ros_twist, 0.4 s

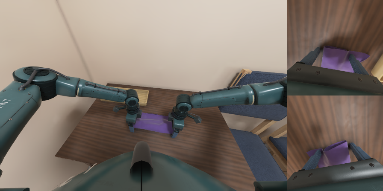R 384 -176 815, -1 0 -100, -98 21 1, 94. L 419 50 814, -1 0 -100, 98 -19 -1, 94. Base. Camera 112 -1 1328, 73 -1 -69, -1 -100 0

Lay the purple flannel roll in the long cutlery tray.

right_twist: {linear: {x: 0.001, y: 0.000, z: -0.003}, angular: {x: 0.00, y: 0.00, z: 0.00}}
right_gripper: {position: 0.088}
left_twist: {linear: {x: 0.000, y: 0.000, z: -0.002}, angular: {x: 0.00, y: 0.00, z: 0.00}}
left_gripper: {position: 0.088}
cmd_vel: {linear: {x: 0.000, y: 0.000}, angular: {z: 0.000}}
